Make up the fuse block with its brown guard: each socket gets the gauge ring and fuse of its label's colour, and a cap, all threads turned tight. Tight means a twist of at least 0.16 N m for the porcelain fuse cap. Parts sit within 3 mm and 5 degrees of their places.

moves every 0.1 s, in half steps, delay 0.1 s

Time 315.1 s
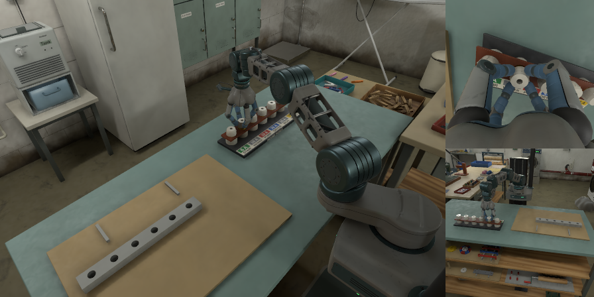C540 R512672501500600500597500522033t500474657i525500657m500526657r473500657e543599436

R501502498502616501500
R501502498502608501500
R501502498500570500500
hold
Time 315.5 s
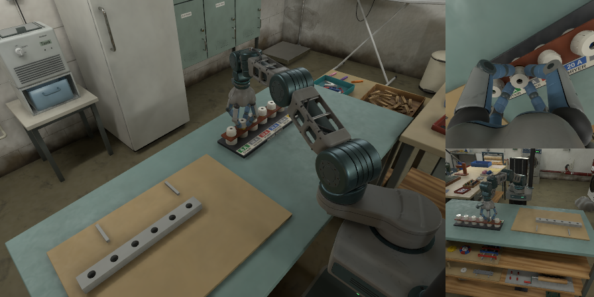C540 R512672501500600500583500444033t500474657i525500657m500526657r473500657e543601435

hold
hold
R498502499500496500500t500504498i493500497m499492497r507500497
R498502499500490500500t500501500i499500500m500501500r499500500
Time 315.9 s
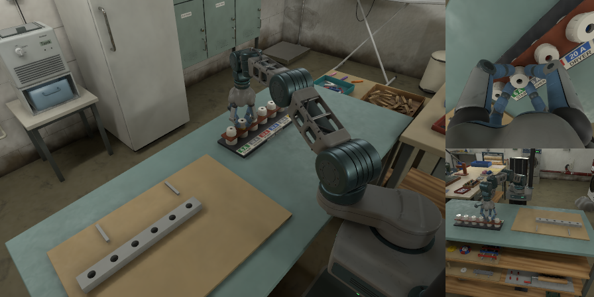C540 R512672501500600500576500434033t500474657i525500657m500526657r473500657e543601436

R499502497500476500500t500498500i502500500m500502500r498500500
R499502497500460500500t500496500i504500500m500504500r496500500
R499502497500430500500t500495500i504500500m500504500r496500500e498502499
R500500500500400500500r498500500
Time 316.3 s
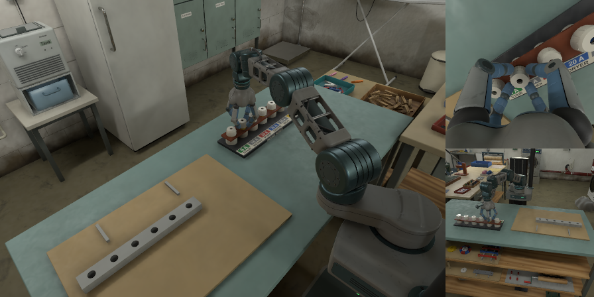C540 R512672500500600500585500447038t500471657i528500657m500529657r471500657e543600435

R499498502500386500500i502500500r499500500
R501498503500384500500t500499500i502500500m500501500r499500500
R500498500500384500500m500501500
R500500500500384500500
